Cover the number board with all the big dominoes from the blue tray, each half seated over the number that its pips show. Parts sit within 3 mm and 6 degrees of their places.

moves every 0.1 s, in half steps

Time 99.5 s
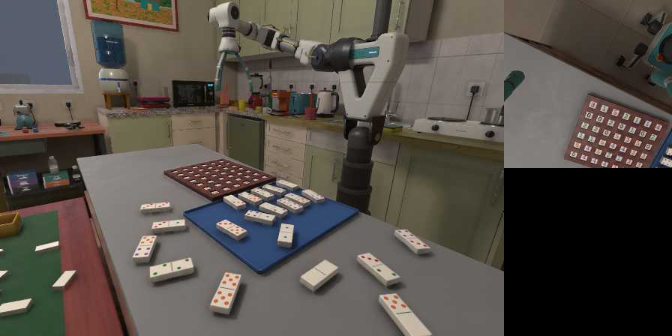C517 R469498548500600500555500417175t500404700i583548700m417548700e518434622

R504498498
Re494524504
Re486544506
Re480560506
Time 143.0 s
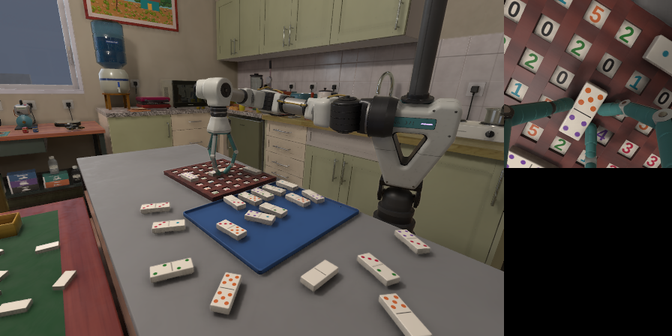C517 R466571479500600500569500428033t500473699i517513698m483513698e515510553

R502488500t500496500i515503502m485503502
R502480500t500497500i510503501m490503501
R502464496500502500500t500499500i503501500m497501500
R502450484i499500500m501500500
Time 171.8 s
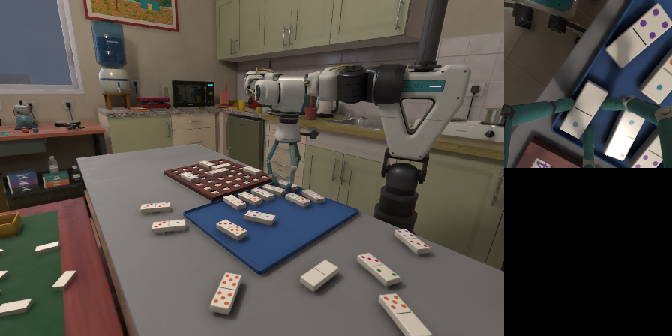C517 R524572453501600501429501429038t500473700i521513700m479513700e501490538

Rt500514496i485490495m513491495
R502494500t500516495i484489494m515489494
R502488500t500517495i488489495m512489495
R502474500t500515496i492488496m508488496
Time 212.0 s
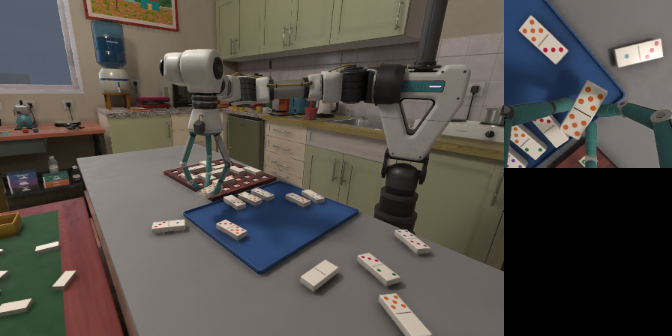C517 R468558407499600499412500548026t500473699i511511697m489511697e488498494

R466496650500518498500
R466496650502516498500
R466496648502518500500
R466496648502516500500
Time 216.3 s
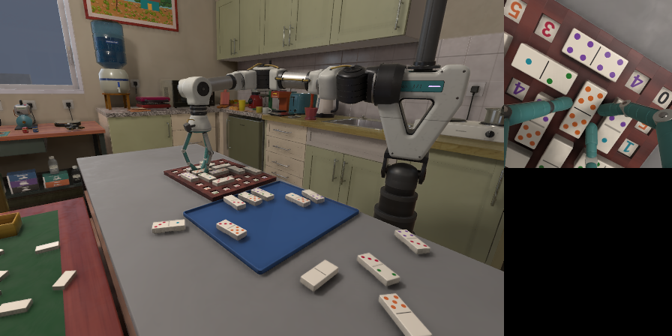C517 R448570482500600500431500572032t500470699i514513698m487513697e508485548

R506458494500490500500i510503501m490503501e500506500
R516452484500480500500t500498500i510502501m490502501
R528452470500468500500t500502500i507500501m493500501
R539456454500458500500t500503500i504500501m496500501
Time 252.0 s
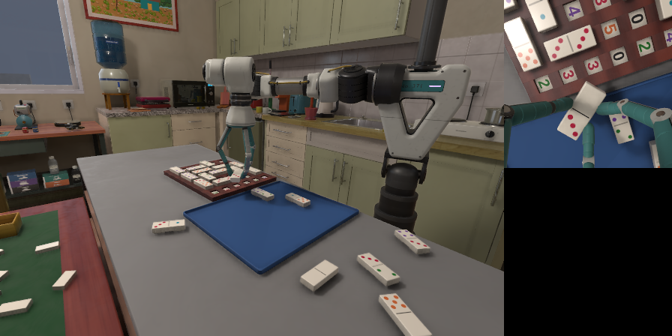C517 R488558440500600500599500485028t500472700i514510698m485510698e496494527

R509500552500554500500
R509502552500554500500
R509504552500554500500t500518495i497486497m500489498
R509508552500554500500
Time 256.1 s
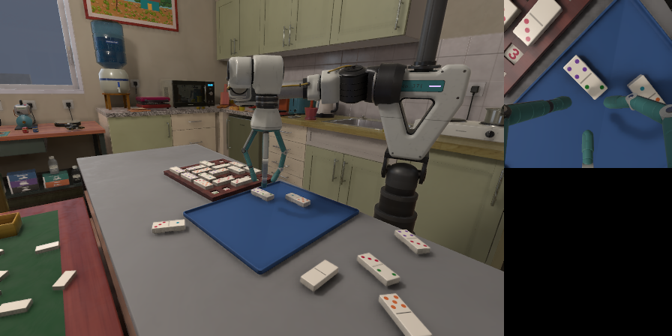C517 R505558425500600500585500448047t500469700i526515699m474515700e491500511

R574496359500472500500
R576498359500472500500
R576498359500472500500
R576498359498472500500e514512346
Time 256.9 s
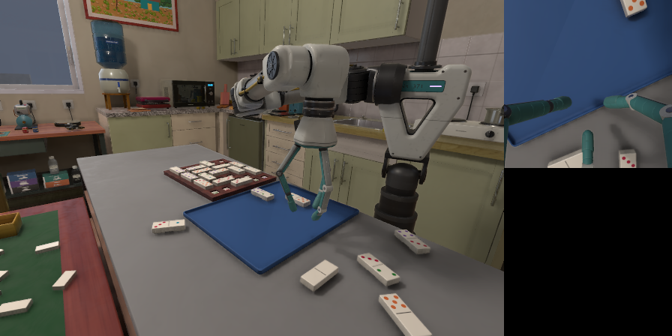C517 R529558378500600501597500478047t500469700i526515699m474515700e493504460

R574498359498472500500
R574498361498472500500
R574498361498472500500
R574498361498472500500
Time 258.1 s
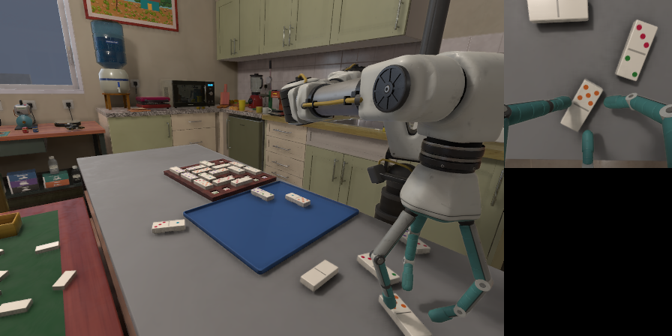C517 R556567328500600500599500515047t500469700i526515699m474515700e527502413

hold
hold
hold
hold
R502508498
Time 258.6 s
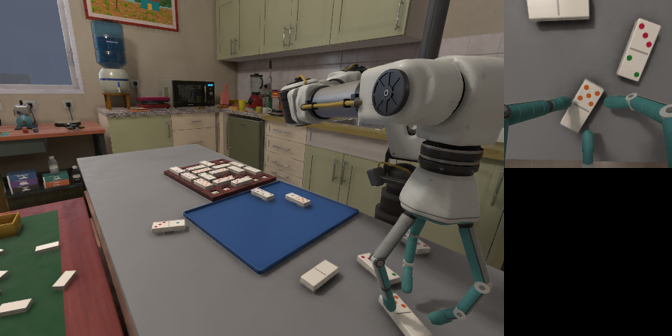C517 R556568328500600500599500515047t500469700i526515699m474515700e527503413

R500518496
R500524496
R500522498
R502514500
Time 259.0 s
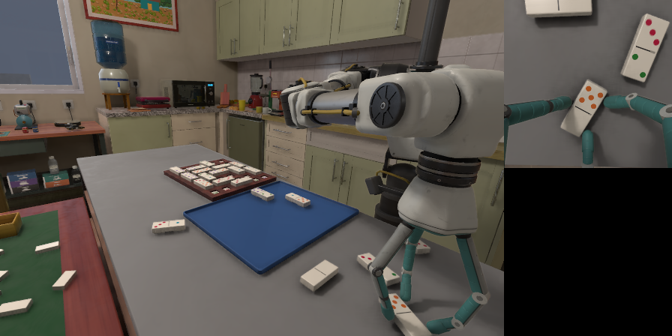C517 R555571327500600500599500515047t500469700i526515699m474515700e528504413

hold
hold
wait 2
Rt500505500i496498500m504498500
R502500500
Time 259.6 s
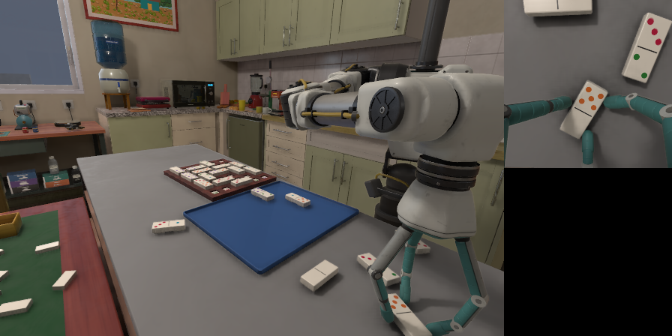C517 R555573327500600500599500515047t500469700i526515699m474515700e528505413

Rt500505500m504498500
Rt500499500i501500500m504497500
Rt500499500i501500500m504497500
Rm505497500
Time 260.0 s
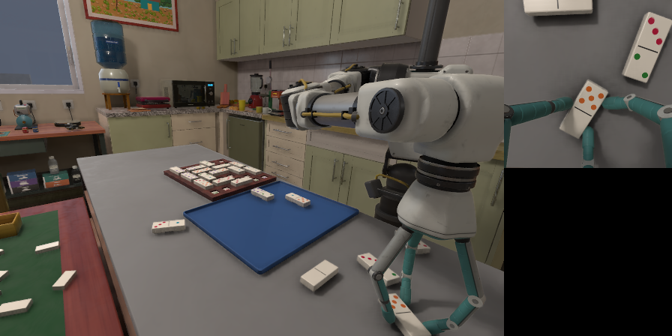C517 R555573327500600500599500515040t500471700i524514699m480512700e528505413

Rt500506499i496498499m503498499
Rt500512497i489494497m508495497
R502494502t500516495i483490495m514491494
R502486502i486489495m514489494
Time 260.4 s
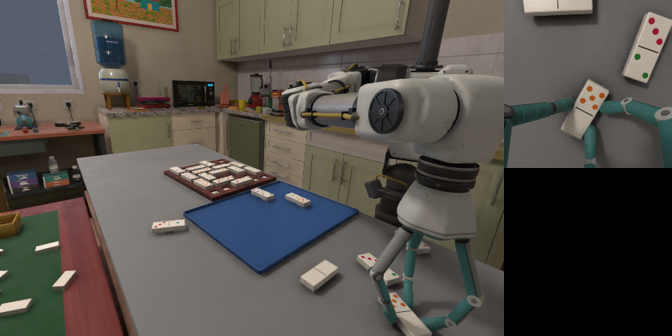C517 R555573327500600500599500515030t500475699i516513698m485513698e528505413

R502470502500498500500t500516496i490489497m513486495
R502452506500494500500t500514496i494489497m508486496
R494438522500484500500t500515497
R485430546500472500500i495489497m506486496
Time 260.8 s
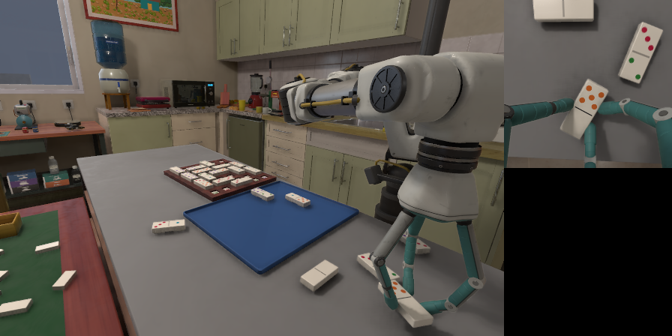C517 R555567328500600500598500518029t500474699i515511698m486512698e527502413

R467436576500460500500
R455450603502454500500t500516496i496489498m506486497
R447468621502448500500
R446480629502448500500m505486497
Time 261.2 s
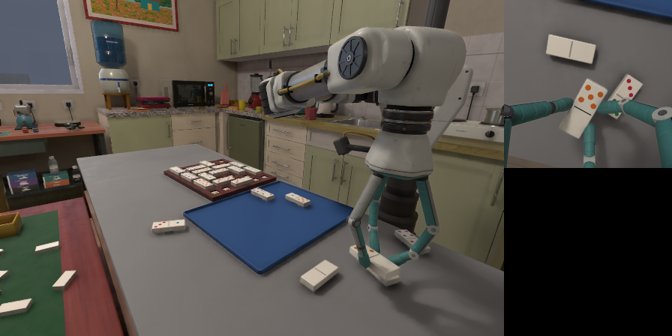C517 R547559344500600499590501543029t500473699i516510698m486510698e515500423

R444490633500446500500
R444494633502446500500i497490498m504486497
R444498633502446500500
R446498633502446500500i498489498
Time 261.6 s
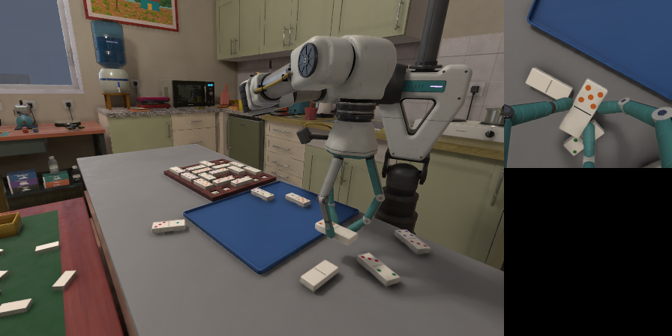C517 R538558364500600499574501567029t500473699i515510698m485510698e501501442

R444498631502446500500i489492496m512491495
R444496633502446500500
R444498633502448500500
R444498633502448500500
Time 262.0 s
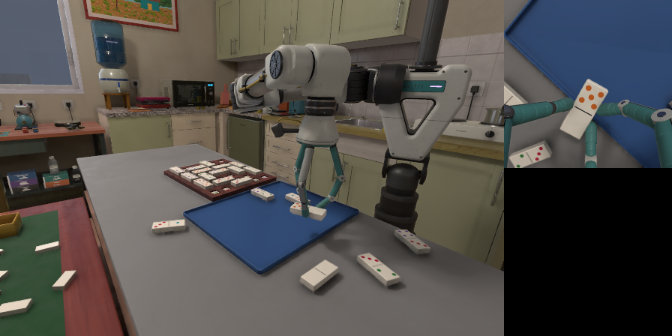C517 R528558385500600499551501586027t500474699i513511698m488511698e492501462

R446498631502448500500i493490496m508488496
R446496631502446500500
R444498631502446500500
R444496631500446500500
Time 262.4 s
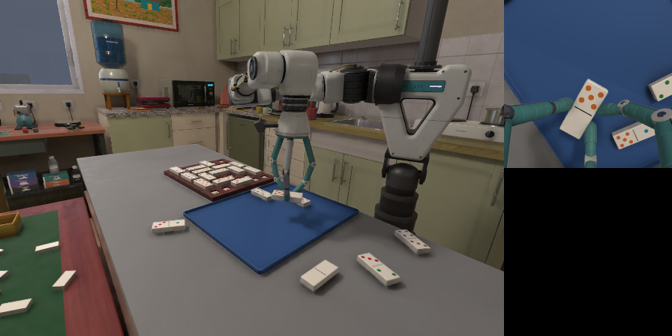C517 R519558405500600499525500597027t500473699i512511697m488511698e489500485

R444496631500446500500i494490497m507487496
R444496631500446500500
R446498633502446500500
R446496633502446500500i495489497
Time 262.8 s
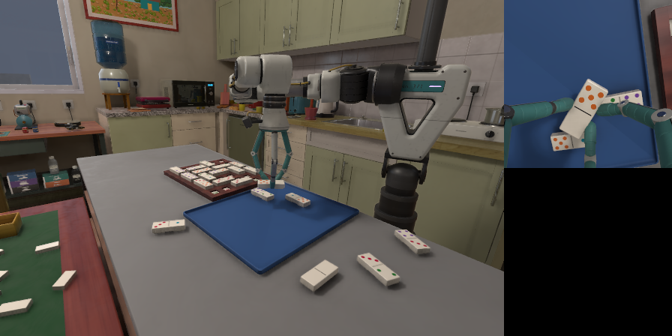C517 R510558423501600499500501600027t500473699i512511697m488511698e490497509

R444496633502446500500
R444496633502446500500
R444496631500446500500
R444498631500446502500
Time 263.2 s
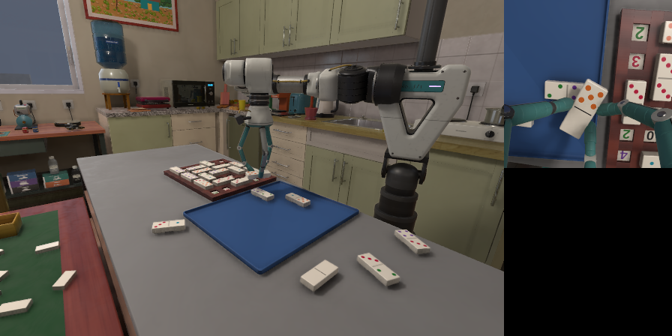C517 R500558446501600500467501595027t500473699i513510697m488511698e498491532

R444500631500446502500i496489497m506487496e582456627
R446506629500446502500e583462613
R449512619502450500500e575470593
R457520603500456500500e567474573
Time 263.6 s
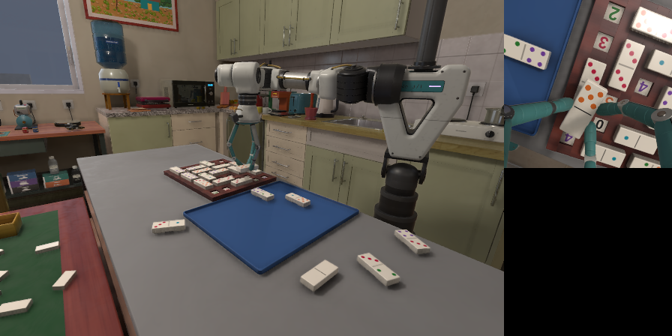C517 R491560466500600500442500582027t500473699i513510697m488511698e510485551

R469528576500464500500m505487497e549480549
R481530552500474500500e532490532
R490524528500484500500
Ri497489498m505486497
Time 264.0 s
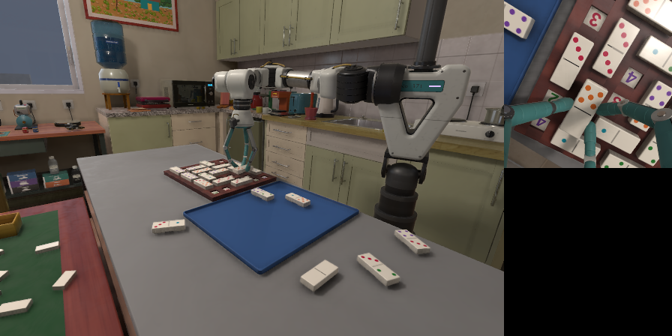C517 R487564474501600500432501573027t500473699i513510697m488510698e517483558

R500502504500496502500
hold
hold
hold
R504510500500502500500
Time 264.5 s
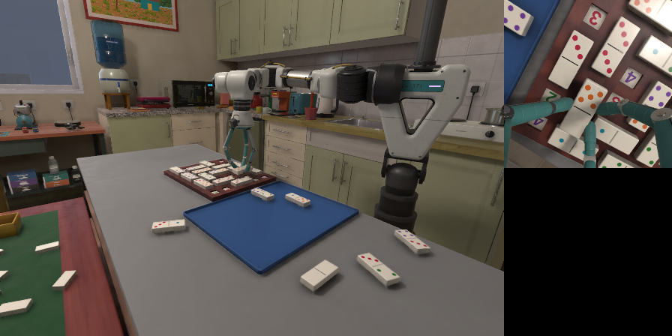C517 R487565474500600500431500572027t500473699i513510698m488510698e517483558

R506522498t500517495i498490497m504486496
R506528498
R504526498500502500500
R504520500
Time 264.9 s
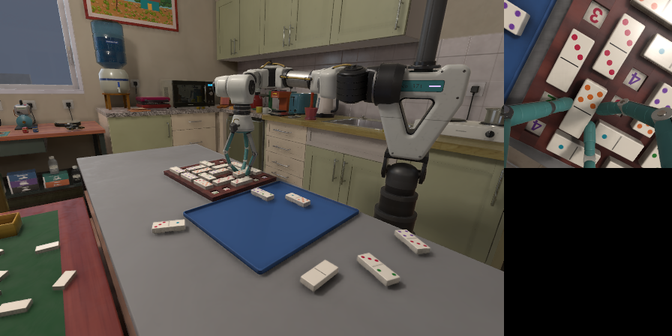C517 R487568474500600500431500573027t500472699i513510697m488510698e517483557

R504514500
R504508500i498490498m503487497
hold
hold
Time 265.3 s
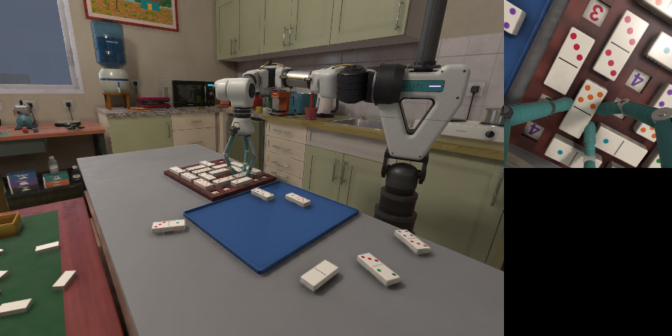C517 R487571474500600500432500573027t500472699i513510697m488510698e516483557

Rt500513497i498493499m503492498
R502496500t500504499i500497499m501497499
Rt500499500i501500500m499500500
Rt500499500i501500500m499500500
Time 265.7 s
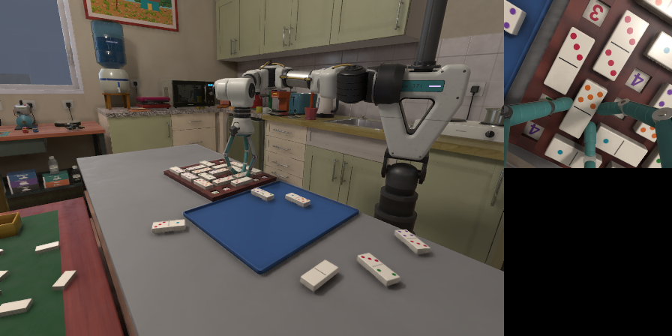C517 R487571474500600500432501573028t500472699i514510697m487511698e516483557

R504490500t500499500i502501500m498501500
R504482500t500498500i503501500m497501500
R506464496500498500500t500496500i505502500m496502500
R510450488500494500500i503501500m497501500
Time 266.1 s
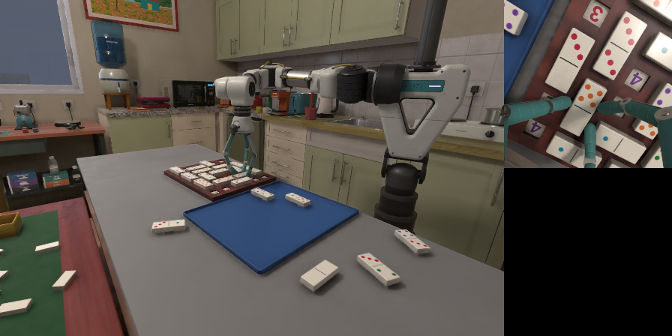C517 R487569474501600500432500573035t500468699i517512697m484512698e517483557

R524442462500486500500t500499500i505502501m495502501
R539446434500478500500t500502500i506502501m492502501
R555456403500472500500t500503500i506502502
R567470383500468500500i505501502m495501501
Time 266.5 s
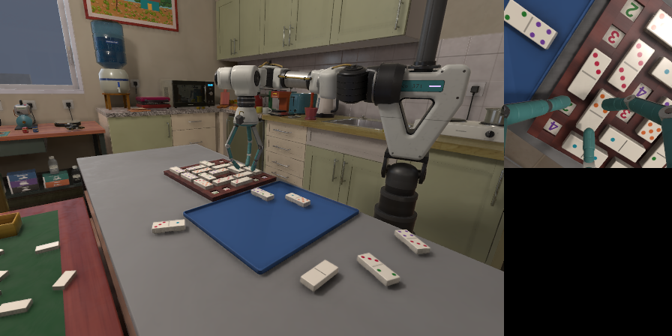C517 R492561466500600500425501566044t500468699i523514698m477514699e512484553

R572480371500464500500i503501501m497501501
R574490367500464500500
R576494365500464500500
R576496367500464500500
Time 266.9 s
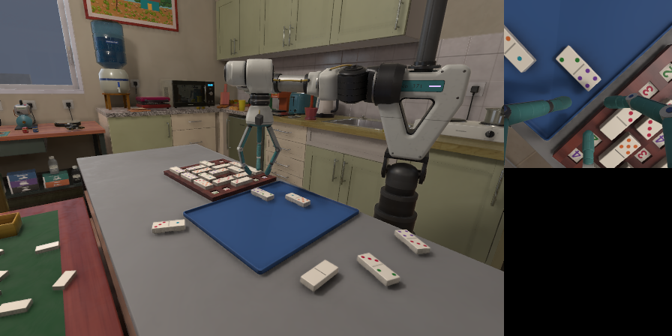C517 R503559446500600500414500551047t500469699i526515699m474515700e499491534

R578496367500466500500e440540351
R576498367500464500500e450532349
R576498365500466500500
R576498367498464500500
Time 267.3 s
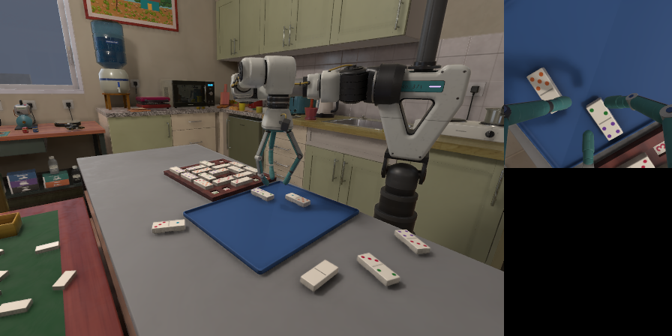C517 R515559425501600501406500533048t500469699i526515699m474515700e490497509

R576496365498464500500
R576496367498464500500
R576496367498464502500
R578498367498466502500
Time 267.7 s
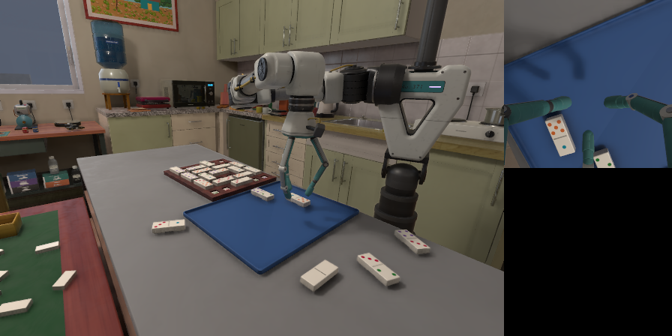C517 R526558404501600500401501514048t500469699i526515699m474515700e489500482

R578498367498464502500
R578498367500466500500
R576498367500464500500
R576500367498464500500
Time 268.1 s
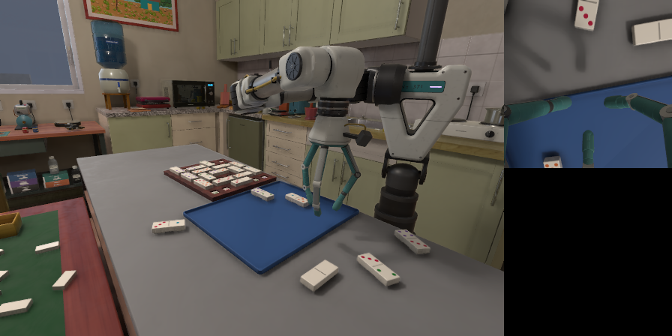C517 R538559383500600501400500495048t500469699i526515699m474515700e494502457

R576506369498464500500
R574514371498466500500
R567526383498468500500
R557536401498472500500
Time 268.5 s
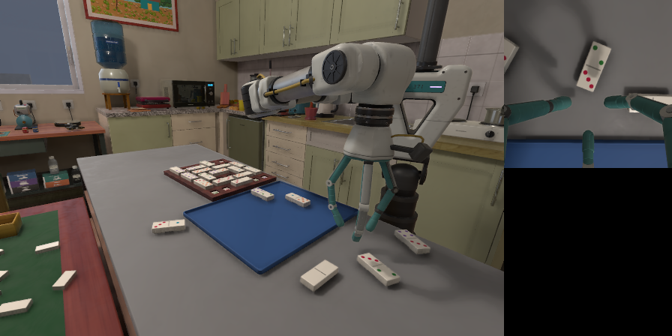C517 R548560365500600501402500479048t500469699i526515699m474515700e504502437

R541544431498476500500
R526544460498482502500
R514532480
hold
